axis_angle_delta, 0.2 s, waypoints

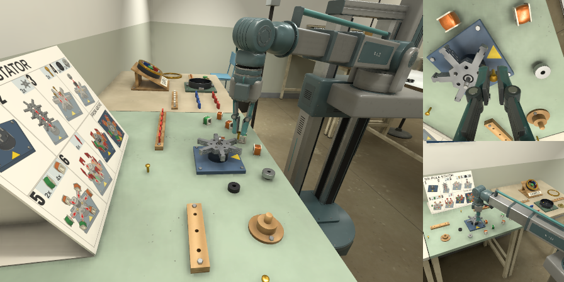R 340 -626 951, 0 0 -100, 50 87 0, 10. Camera 885 -799 1204, -87 16 -47, 14 99 7

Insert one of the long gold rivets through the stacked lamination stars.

position: -1.6 -3.4 -0.5; rotation: -0.83 0.56 -0.02 0.2; gripper: 0.0
